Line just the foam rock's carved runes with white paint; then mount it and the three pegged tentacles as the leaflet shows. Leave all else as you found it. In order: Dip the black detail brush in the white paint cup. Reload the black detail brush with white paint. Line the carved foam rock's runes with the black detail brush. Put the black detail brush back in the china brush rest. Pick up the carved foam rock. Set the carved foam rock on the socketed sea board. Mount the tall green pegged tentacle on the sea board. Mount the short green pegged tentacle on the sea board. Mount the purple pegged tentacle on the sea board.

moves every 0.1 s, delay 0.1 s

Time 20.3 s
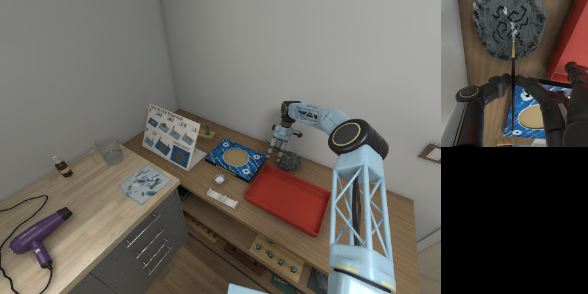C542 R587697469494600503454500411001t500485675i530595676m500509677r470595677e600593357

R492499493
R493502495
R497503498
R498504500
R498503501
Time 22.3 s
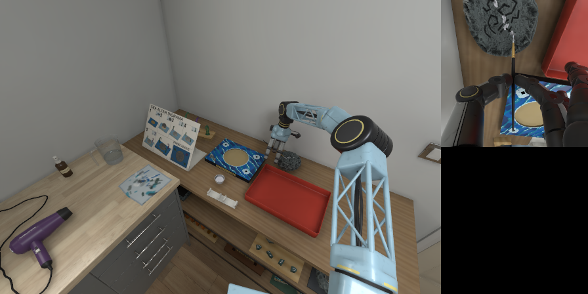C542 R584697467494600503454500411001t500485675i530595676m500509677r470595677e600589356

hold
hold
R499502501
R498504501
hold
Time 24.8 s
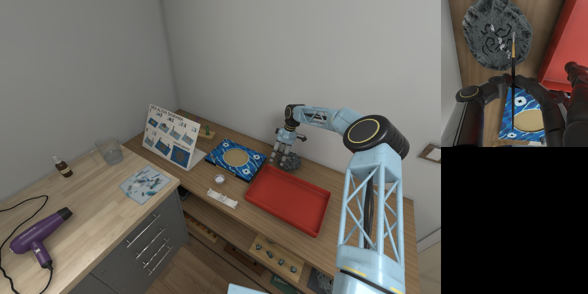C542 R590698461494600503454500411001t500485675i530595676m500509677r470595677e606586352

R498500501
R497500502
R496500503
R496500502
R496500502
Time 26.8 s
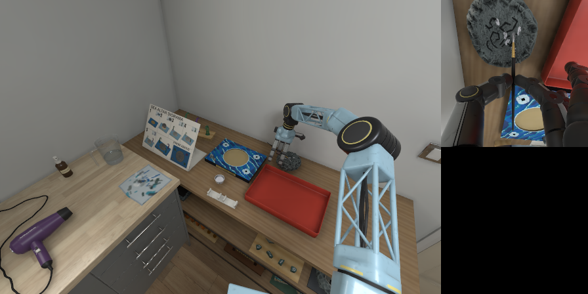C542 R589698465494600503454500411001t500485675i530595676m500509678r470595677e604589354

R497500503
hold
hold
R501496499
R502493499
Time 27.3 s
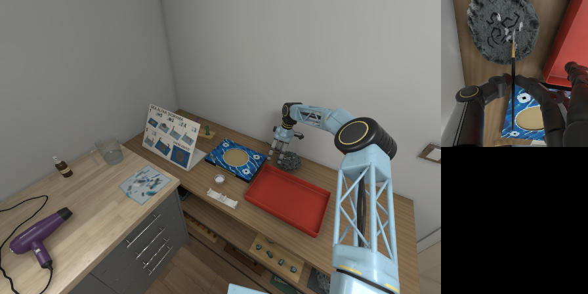C542 R588698466494600503454500411001t500485675i530595676m500509678r470595677e603590355

R506494504
R509499509
R510501512
R509501511t500513494
R505501507
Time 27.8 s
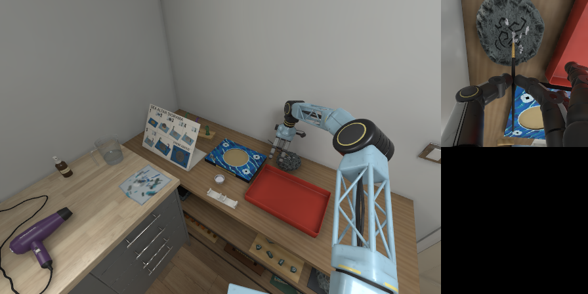C542 R591696468494600503454499411001t500485675i530595676m500509678r470595677e602593356

R501503503
R499503501
R498503500
hold
R499501500
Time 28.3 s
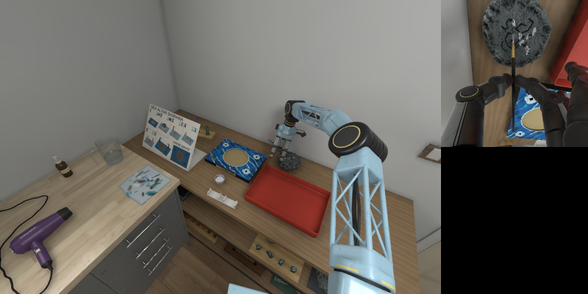C542 R592697471494600503454500411000t500485675i530595676m500509678r470595677e601596357

R498500501
R496500501
R495500502
R495500501
R497500501
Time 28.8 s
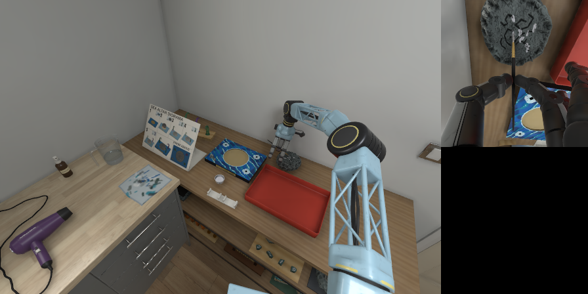C542 R591698471494600503454500411000t500485675i530595676m500509678r470595677e600596358

R499499500
R501496499
R503494499
R504494503
R505498507
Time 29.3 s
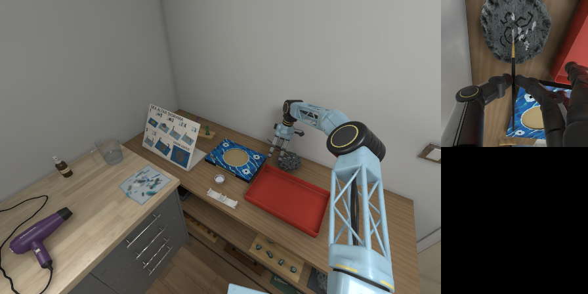C542 R591697471494600503454500411000t500485675i530595676m500509678r470595677e600596358

R505501509
R504504508
R503502505
hold
hold
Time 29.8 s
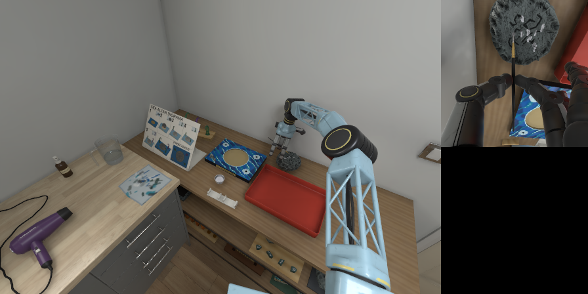C542 R593697474494600503454499411000t500485675i530595676m500509678r470595677e598601360

hold
R499502500
R498504501
hold
hold
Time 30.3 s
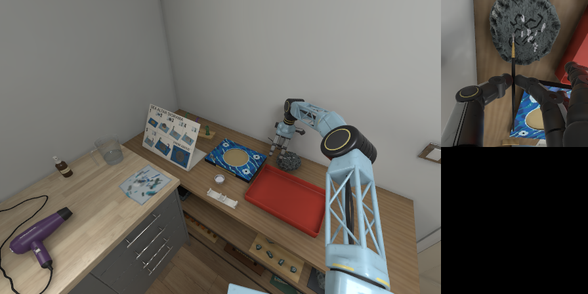C542 R593698475494600503454500411000t500485675i530595676m500509678r470595677e598601360

R499500500
R497500500
R496500500
R496500500
R497500500
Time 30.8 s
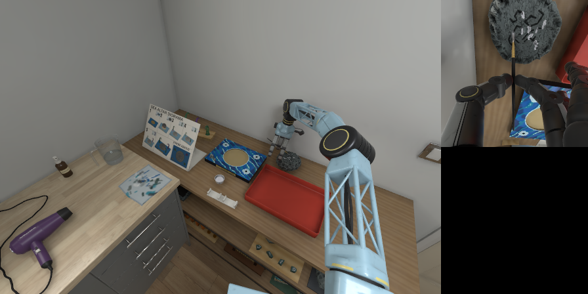C542 R591698475494600503454500411000t500485675i530595676m500509678r470595677e597601360

R496500501
R496499501
R496499500
hold
R499499500
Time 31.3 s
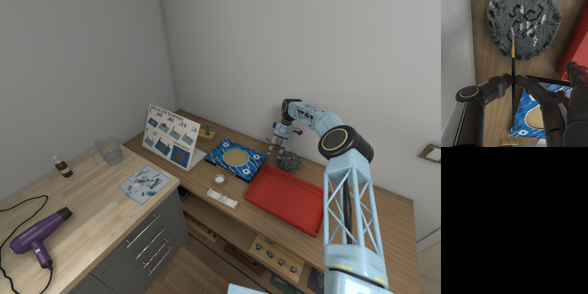C542 R590698475494600503454500411000t500485675i530595676m500509678r470595677e596601361

R501496500
R503494500
R507496502
R509500505
R506503504
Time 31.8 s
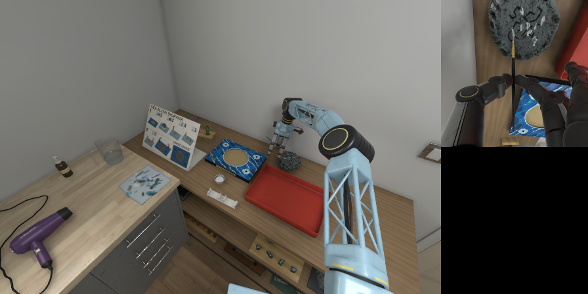C542 R591696476494600503454500411000t500485675i530595676m500509678r470595677e596601361

R501503502
R499502500
R498503501
R499503501
hold
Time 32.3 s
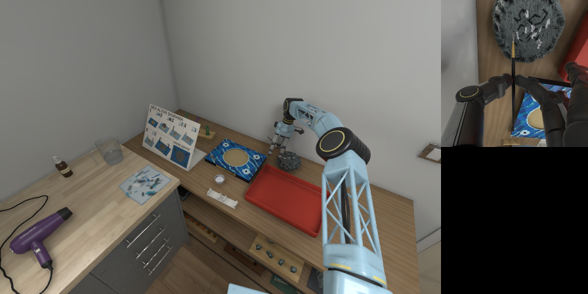C542 R592697477494600503454500411000t500485675i530595676m500509678r470595677e596604362

R499500501
R498500502
R497501503
R497501502
R496500501
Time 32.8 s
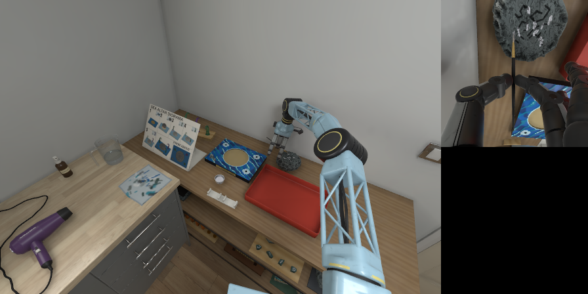C542 R591698478494600503454500411000t500485675i530595676m500509678r470595677e594605362

R496499501
R495498500
R496499500
R497499500
R499499500
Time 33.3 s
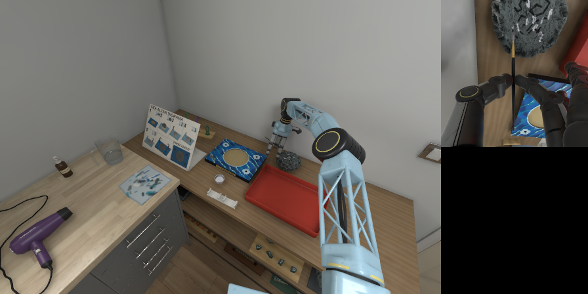C542 R589698478494600503454500411000t500485675i530595676m500509678r470595677e593605363

R501496499
R502493499
R502494499
hold
hold
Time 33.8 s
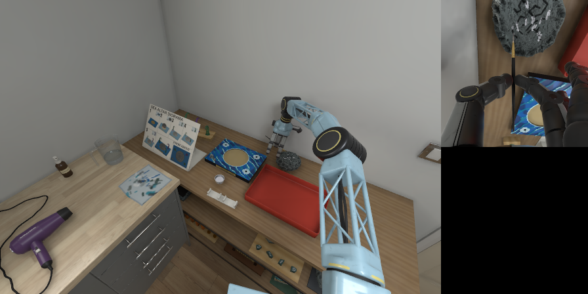C542 R589696478494600503454500411000t500485675i530595676m500509678r470595677e593604362

R494493496
R484487493501501500500
R469484487501505500500
R456487482501508501500e500464489
R447490480501511502500
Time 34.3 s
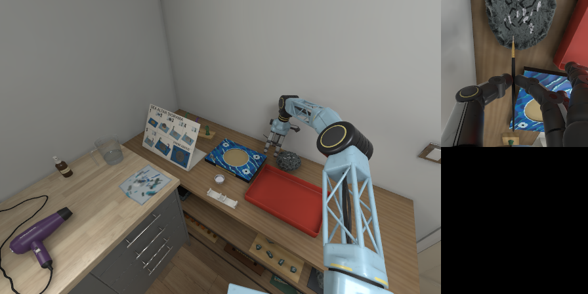C542 R583692476494600504451501413000t500485675i530595676m500509678r470595677e594596360

R445492480502513503500
R444494479502515504500
R445496479502515504500
R446497478502515503500
R445498478502514503500
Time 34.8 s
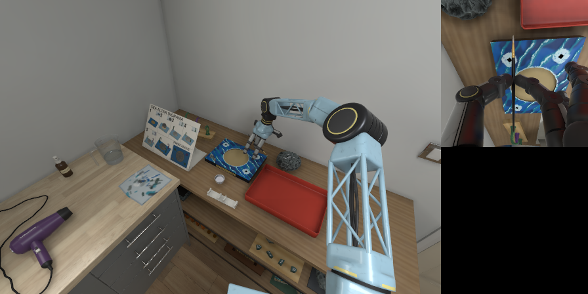C542 R555688466491599510432501427000t500485675i530595676m500509678r470595677e589577355

R445499477502514503500
R446499477502514503500
R445500477502515502500
R445501476503515502500
R445504475503514502500
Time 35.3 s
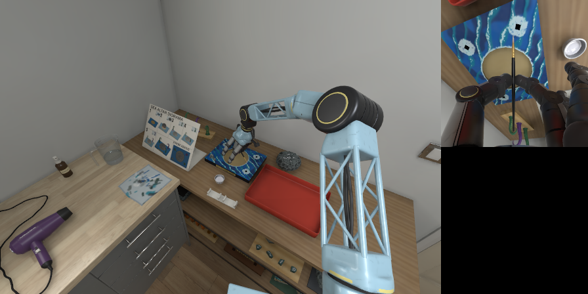C542 R526688455490598516415500447000t500485675i530595676m500509678r470595677e574563351

R447505475503514501500
R448509476502512501500
R451513478502508501500
R464517483501504500500
R478517489
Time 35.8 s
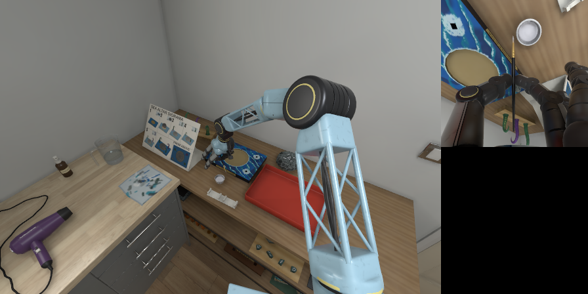C542 R501691444492597523406500467000t500485675i530595676m500509678r470595677e553555347

R490511495500500500500
R497504499
hold
hold
R500503500
